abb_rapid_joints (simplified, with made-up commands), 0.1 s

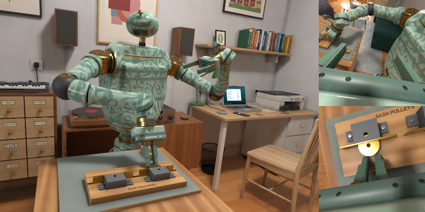R joints 76 50 -81 104 -159 89 47, 571 -274 52, 46 -12 -88, -26 -97 -1, 15. L joints 60 36 -20 118 -89 99 -54, 377 91 359, -24 -91 -33, -97 21 10, 110. Torso joints 295. Camera 1118 -725 403, -74 63 -21, 63 77 8
T_ROB_R: MoveAbsJ [76.1,50.1,-81.5,103.7,-159.4,89.1,47.0], v10, fine, tool0;
T_ROB_R: g_MoveTo 15.0;
T_ROB_L: MoveAbsJ [59.6,36.1,-19.7,117.9,-89.3,99.5,-53.9], v10, fine, tool0;
T_ROB_L: g_MoveTo 110.0;
Set_torso [294.9];

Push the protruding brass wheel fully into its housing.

T_ROB_R: MoveAbsJ [76.4,48.8,-80.9,100.2,-158.3,87.8,45.3], v150, fine, tool0;
T_ROB_R: g_MoveTo 14.9;
